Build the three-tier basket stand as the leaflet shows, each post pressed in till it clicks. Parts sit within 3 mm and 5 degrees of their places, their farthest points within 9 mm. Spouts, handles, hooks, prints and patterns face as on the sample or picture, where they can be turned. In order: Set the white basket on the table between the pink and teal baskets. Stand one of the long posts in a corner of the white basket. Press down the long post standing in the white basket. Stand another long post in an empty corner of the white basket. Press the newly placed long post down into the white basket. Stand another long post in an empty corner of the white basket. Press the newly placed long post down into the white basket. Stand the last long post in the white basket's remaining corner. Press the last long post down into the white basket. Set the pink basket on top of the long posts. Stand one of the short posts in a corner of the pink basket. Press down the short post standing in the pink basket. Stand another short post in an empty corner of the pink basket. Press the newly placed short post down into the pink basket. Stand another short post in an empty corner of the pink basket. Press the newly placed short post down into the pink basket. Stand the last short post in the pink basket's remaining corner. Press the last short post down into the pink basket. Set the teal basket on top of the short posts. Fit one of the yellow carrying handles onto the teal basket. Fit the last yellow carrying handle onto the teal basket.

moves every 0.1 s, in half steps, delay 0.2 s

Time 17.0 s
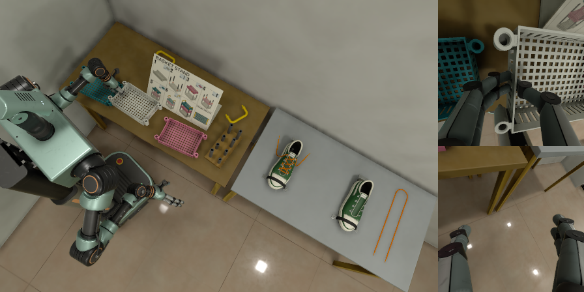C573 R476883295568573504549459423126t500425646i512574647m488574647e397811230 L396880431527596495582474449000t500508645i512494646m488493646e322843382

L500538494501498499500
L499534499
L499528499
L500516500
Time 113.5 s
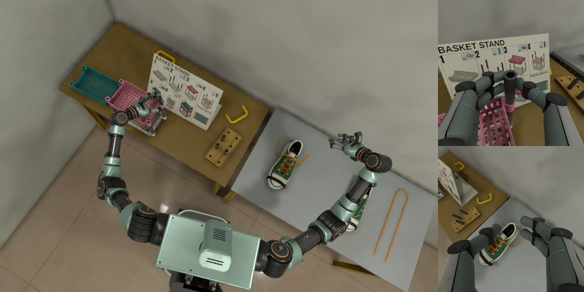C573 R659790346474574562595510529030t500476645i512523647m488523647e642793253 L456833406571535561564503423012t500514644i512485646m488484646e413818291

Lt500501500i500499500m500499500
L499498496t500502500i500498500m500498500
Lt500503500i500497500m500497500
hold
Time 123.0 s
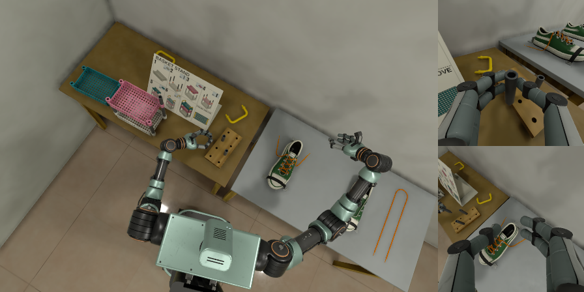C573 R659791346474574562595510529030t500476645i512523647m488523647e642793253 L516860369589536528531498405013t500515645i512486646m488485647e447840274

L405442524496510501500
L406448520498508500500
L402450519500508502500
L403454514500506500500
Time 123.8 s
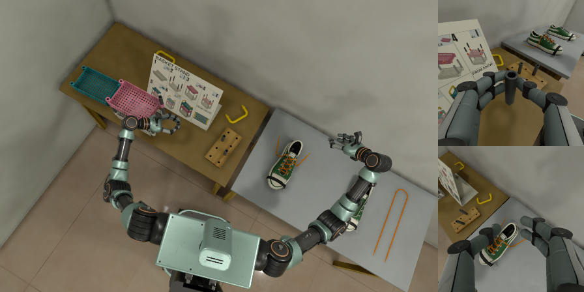C573 R658790346474574562595510529030t500476645i512523647m488523647e642793253 L474838378591539516519496402013t500515645i512486646m488485647e414821289

L399460507
L402464504504502499500
L410466504504502499500
L431474503504502499500
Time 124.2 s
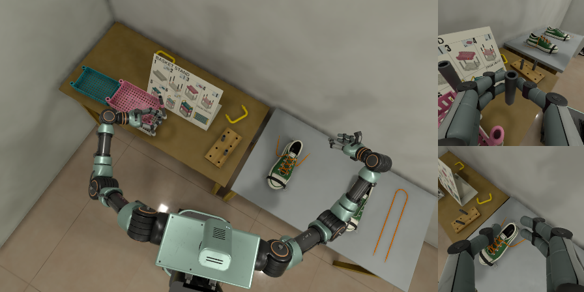C573 R658790346474574562595510529030t500476645i512523647m488523647e642793253 L451830380591537516518498402013t500515645i512486646m488485647e405810291

L452482500
L477490498
hold
hold
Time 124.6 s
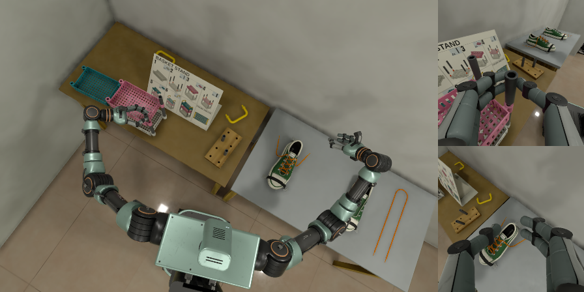C573 R658790346474574562595510529030t500476645i512523647m488523647e642793253 L440826380592536516517500401013t500515645i512486646m488485647e402805293

hold
hold
L501500498
L503500497
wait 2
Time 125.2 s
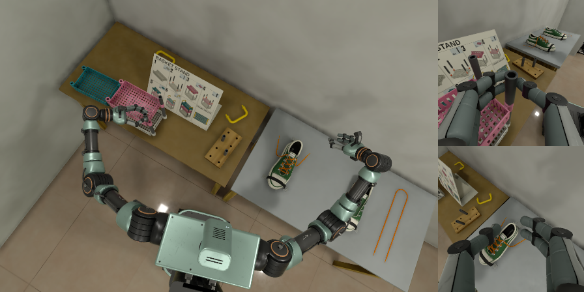C573 R658790346474574562595510529030t500476645i512523647m488523647e642793253 L440826380592536516517500401013t500515645i512486646m488485647e402805293

L499498496
hold
L501500498501500498500
L506506500503500495500
L508512500503500495500
L506510499
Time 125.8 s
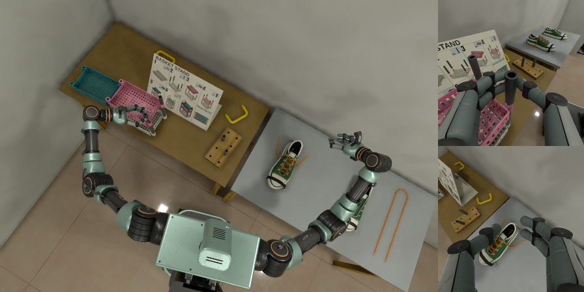C573 R658790346474574562595510529030t500476645i512523647m488523647e642793253 L441826380592535516517500401013t500515645i512486646m488485647e403806293

L501510498
L500508498
L500510498
L500514498t500471484i500524488m500526487
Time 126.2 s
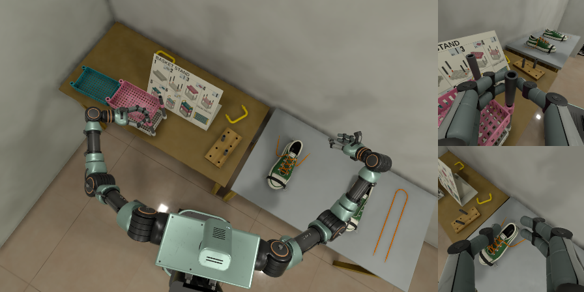C573 R658790346474574562595510529030t500476645i512523647m488523647e642793253 L442829381593534516517501401013t500515645i512486646m488485647e404807293

L501518496
L501520496
L499518496
L499514496
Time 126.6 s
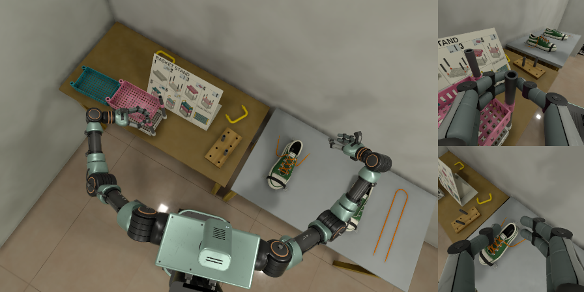C573 R658790346474574562595510529030t500476645i512523647m488523647e642793253 L442833381593533516517501401012t500515645i512486646m488485647e405808293

hold
hold
hold
hold
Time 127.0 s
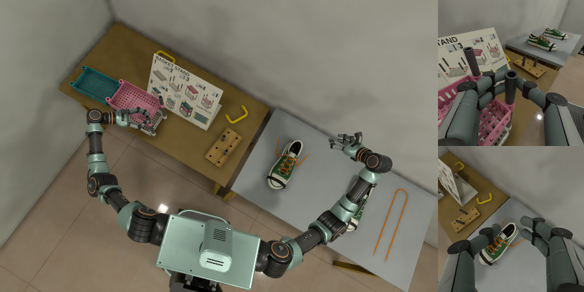C573 R659790345474574562595510529030t500476645i512523647m488523647e642793253 L442833380593533517517502401012t500515645i512486646m488485647e406809294

L498504499
L498498499t500478489i500518492m500520491
L498496499t500492497i500506498m500507498
Lt500501500i500499500m500499500
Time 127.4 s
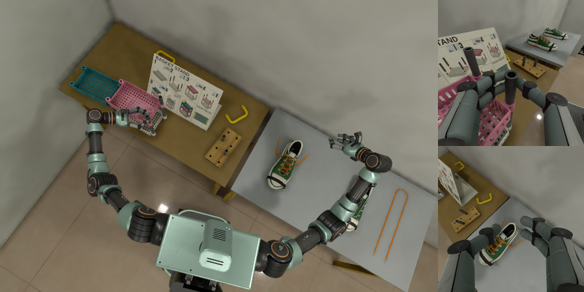C573 R659791346474574562595510529030t500476645i512523647m488523647e642793253 L442833381593533516517501401013t500515645i512486646m488485647e406809294

Lt500502500i500498500m500498500
Lt500503500i500497500m500497500
Lt500503500i500496500m500496500
Lt500504500i500495500m500496500
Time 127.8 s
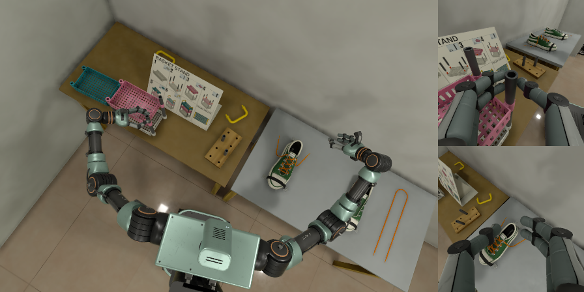C573 R658790346474574562595510529030t500476645i512523647m488523647e642793253 L442833381593534516517501401019t500519645i512483647m488482647e405808294

Lt500502500i500497500
hold
Lt500501500
L501494498
L501476498
L499456496
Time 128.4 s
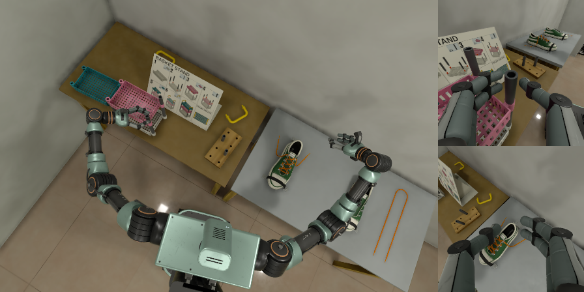C573 R658790346474574562595510529030t500476645i512523647m488523647e642793253 L442833381593534516517501401026t500522645i512479647m488479647e405808293

L500448492
L503450487
L507468478
L507490471
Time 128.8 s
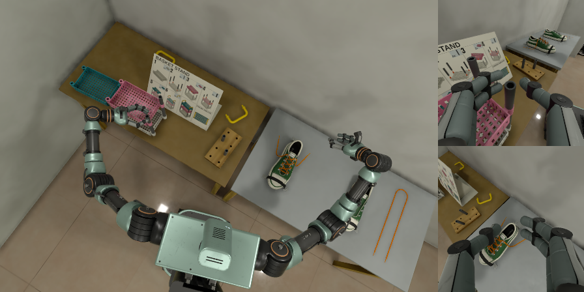C573 R658790346474574562595510529030t500476645i512523647m488523647e642793253 L442824380593534516517501401026t500522645i512479647m488479647e401805291

L505506478500500498500
L502516491
L501522496
L501526496
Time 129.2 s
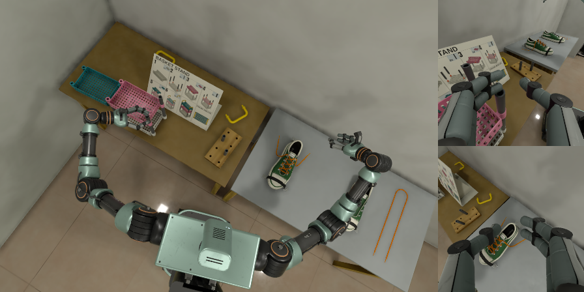C573 R658790346474574562595510529030t500476645i512523647m488523647e642793253 L443823376593533516517500402026t500522645i512479647m488479647e398804287

L501530496
L500538494m500499500
L499540496
hold
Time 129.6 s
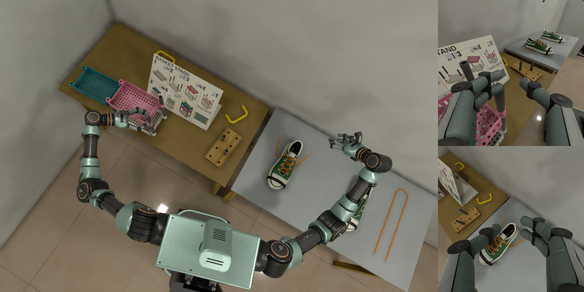C573 R659790345474574562595510529030t500476645i512523647m488523647e642793253 L444825375593532517517503402026t500522645i512479647m488479646e399805287

hold
hold
L494538501m500501501
Lm500501502
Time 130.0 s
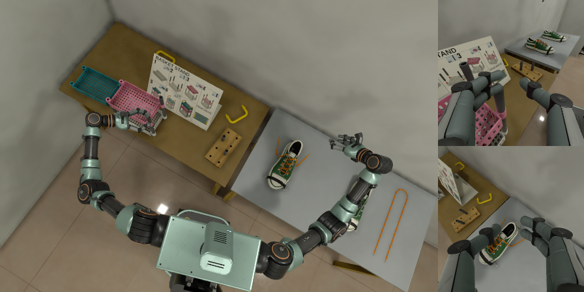C573 R659790345474574562595510529030t500476645i512523647m488523647e642793253 L444825375593532518517505402026t500522645i512479647m488479646e399805287

L496534501t500504500i500496500m500496502
L495514503
L497492505m500495502
L512472499490502500500m500495502
